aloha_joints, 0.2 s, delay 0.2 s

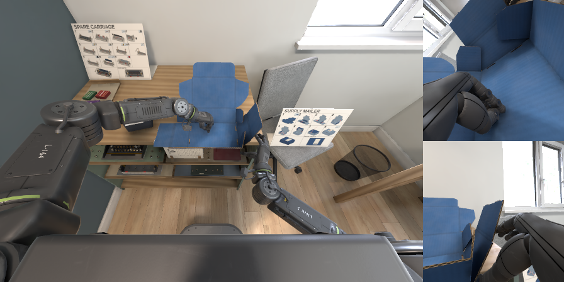R joints -6 41 -41 129 -57 -58 126, 450 -157 859, 79 35 -50, 60 -60 53, 81, tips 12 -9 104, 17 86 105, 4 87 105, -11 89 102, -23 85 87. L joints 81 27 -106 77 113 -31 -39, 565 15 814, 3 -9 -100, -30 95 -10, 0, tips 12 -39 99, 21 -38 104, 3 -40 104, -10 -42 102, -23 -44 92. Torso joints 679. Base. Head 0 54. Camera 124 -1 1339, 58 0 -81, 0 -100 0
[1.418, 0.469, -1.852, 1.348, 1.980, -0.536, -0.680, 0.00, 0.012, -0.039, 0.099, 0.021, -0.038, 0.104, 0.003, -0.040, 0.104, -0.010, -0.042, 0.102, -0.023, -0.044, 0.092, -0.106, 0.710, -0.722, 2.245, -1.003, -1.019, 2.197, 1.00, 0.012, -0.009, 0.104, 0.017, 0.086, 0.105, 0.004, 0.087, 0.105, -0.011, 0.089, 0.102, -0.023, 0.085, 0.087, 0.679, 0.000, 0.000, 0.000, -0.001, 0.950]

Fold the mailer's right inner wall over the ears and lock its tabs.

[1.406, 0.465, -1.855, 1.341, 1.979, -0.534, -0.687, 0.00, 0.008, -0.035, 0.100, 0.023, -0.043, 0.105, 0.003, -0.041, 0.105, -0.010, -0.043, 0.102, -0.023, -0.044, 0.092, 0.018, 0.721, -0.796, 2.209, -1.083, -0.954, 2.059, 0.94, 0.012, 0.000, 0.106, 0.017, 0.085, 0.105, 0.004, 0.087, 0.105, -0.011, 0.082, 0.102, -0.024, 0.083, 0.089, 0.679, 0.000, 0.000, 0.000, -0.001, 0.949]
